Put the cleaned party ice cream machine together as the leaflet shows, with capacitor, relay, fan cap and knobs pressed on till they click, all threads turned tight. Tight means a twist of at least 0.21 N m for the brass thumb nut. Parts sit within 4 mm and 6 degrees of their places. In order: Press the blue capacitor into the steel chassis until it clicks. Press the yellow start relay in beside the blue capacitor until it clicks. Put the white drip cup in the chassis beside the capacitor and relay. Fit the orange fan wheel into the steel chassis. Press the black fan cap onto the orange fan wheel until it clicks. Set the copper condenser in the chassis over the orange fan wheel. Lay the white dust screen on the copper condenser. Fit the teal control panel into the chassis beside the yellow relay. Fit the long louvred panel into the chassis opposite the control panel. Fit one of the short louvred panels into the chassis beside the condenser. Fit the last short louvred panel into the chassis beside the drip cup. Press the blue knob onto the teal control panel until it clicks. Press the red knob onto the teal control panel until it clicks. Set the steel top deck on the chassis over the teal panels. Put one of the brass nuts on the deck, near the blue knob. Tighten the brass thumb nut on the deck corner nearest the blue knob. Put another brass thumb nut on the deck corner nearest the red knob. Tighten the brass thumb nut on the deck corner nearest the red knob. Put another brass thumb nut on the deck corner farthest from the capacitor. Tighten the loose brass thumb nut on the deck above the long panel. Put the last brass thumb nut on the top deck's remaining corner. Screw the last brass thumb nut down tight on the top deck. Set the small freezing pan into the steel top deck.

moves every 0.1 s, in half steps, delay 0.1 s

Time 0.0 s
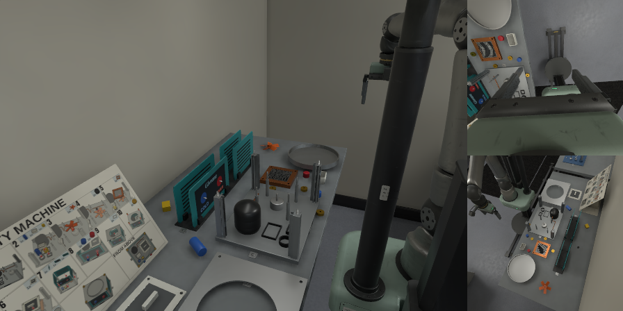C526 R619580488500600500591500458110e615516398

hold
B500500502
B500500507
B500500513
B500500520
B500500527
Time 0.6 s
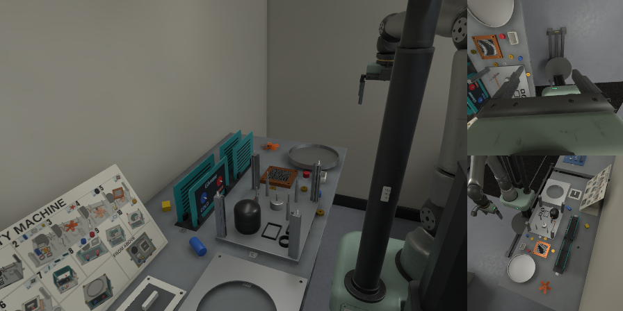C526 R616580488500600500592500461110e614516398

B500500534
B500500540
B500500546
B500500551
B500500556
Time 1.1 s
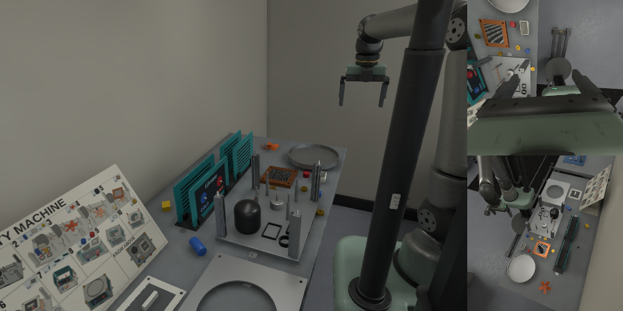C526 R598580487500600500597500475110e611516398

B500500561
B500500565
B500500569
B500500573
B500500576
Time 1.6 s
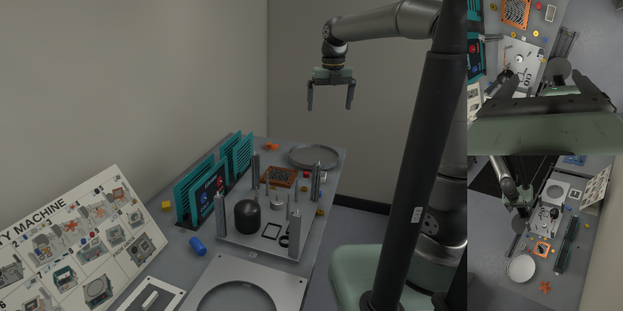C526 R567580480500600500600500503110e603516397

B500500578
B500500580
B500500581
B500500582
B500500582
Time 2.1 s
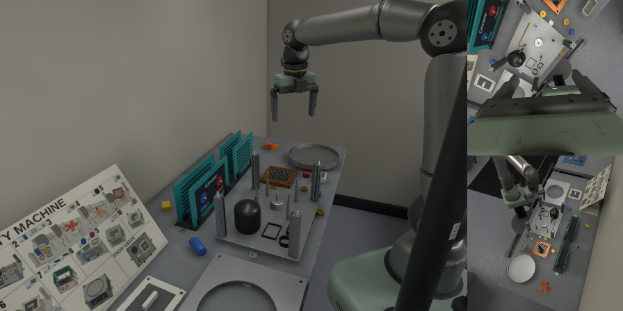C526 R536580461500600500594500534110e596517394

B500500583
B500500581
B500500580
B500500578
B500500575
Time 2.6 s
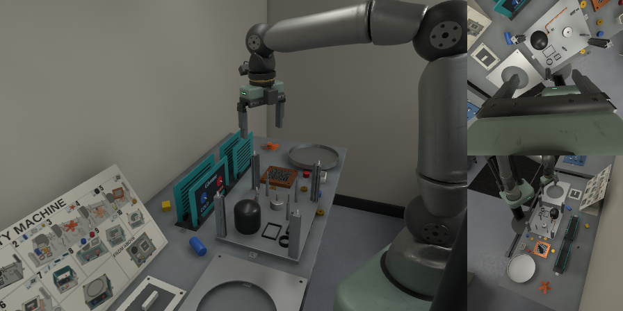C526 R512580433500600500579500561110e590517388

B500500572
B500500569
B500500564
B500500560
B500500556
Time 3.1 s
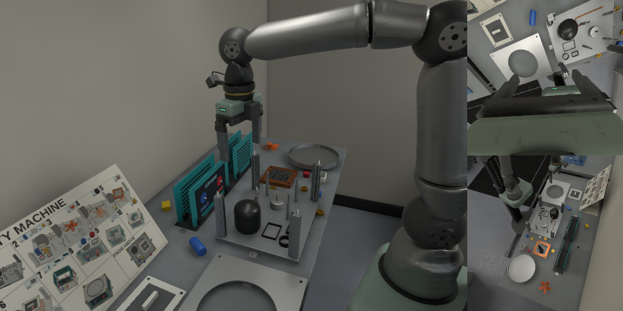C526 R500580406500600500561500580110e587516382

B500500550
B500500544
B500500538
B500500533
B500500526
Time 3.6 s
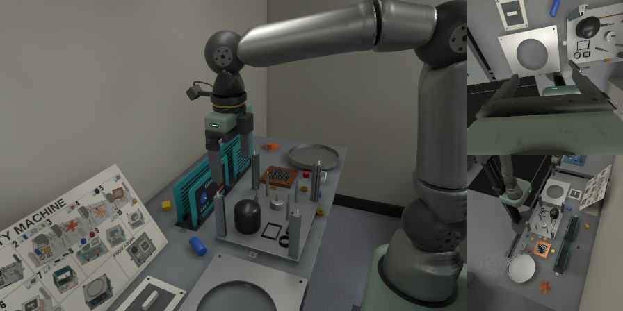C526 R496580387500600500547500588110e586516378

B500500519
B500500513
hold
hold
hold
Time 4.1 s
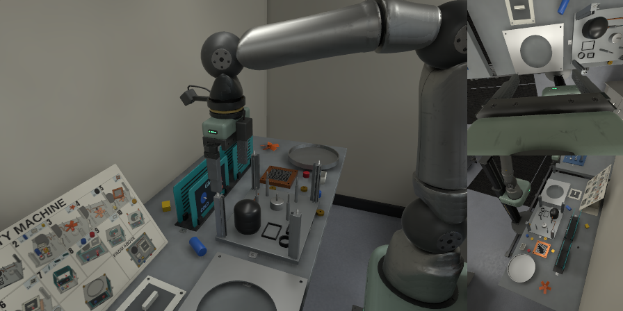C526 R495580382500600500543500590110e585516377

hold
R495512507501502502460
R488528515503504505460
R479554529505508509460
R471576543507514514474
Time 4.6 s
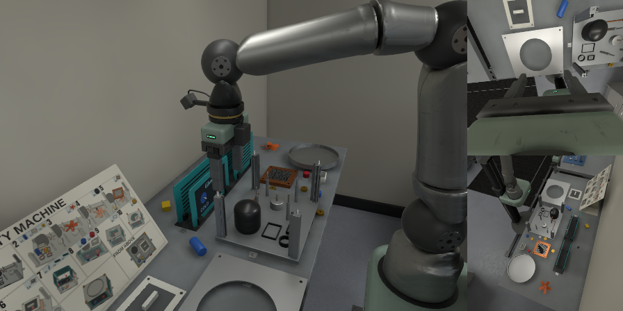C526 R492586386496600502546500589068e584517378

R461594555513518520500
R459602560515520524500
R458606563518524526500
R455604565521526527500
R456604562523526526500
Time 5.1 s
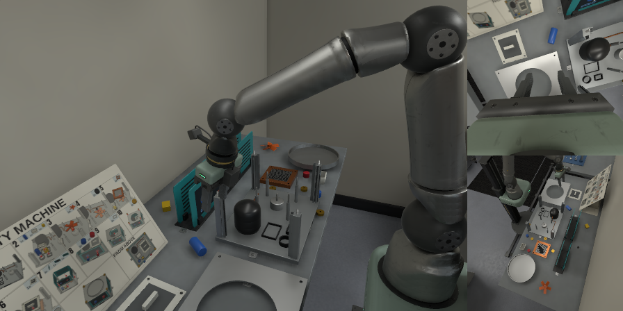C526 R481614402477595519564500577051e575519378

R457604564525526525500
R458602563524524524500
R460602562523522522500
R463596558520520517500
R467586549516516514500
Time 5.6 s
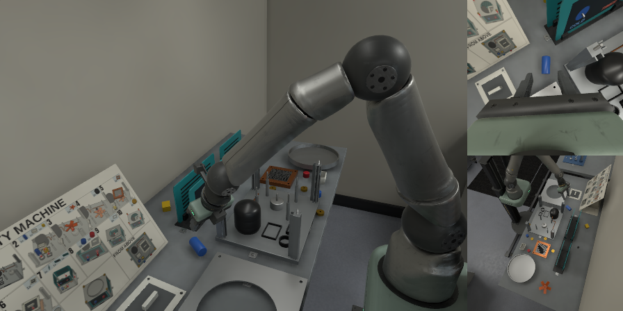C526 R469643420467583544579499561051e549531369

R479566534512510510500
R490546515507504505500
R497530506
R496518502
R500508500
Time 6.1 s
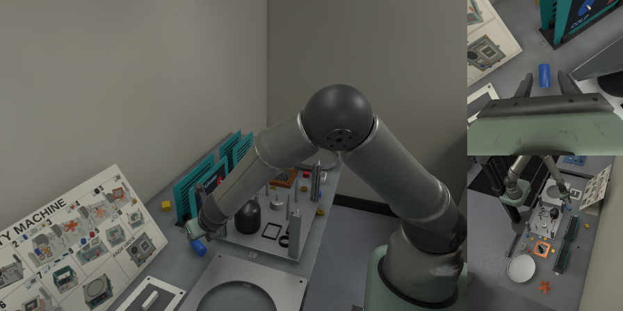C526 R466655424465579551582500557051e537543358

R499502498
hold
hold
hold
R500506500
R499516498500502500500
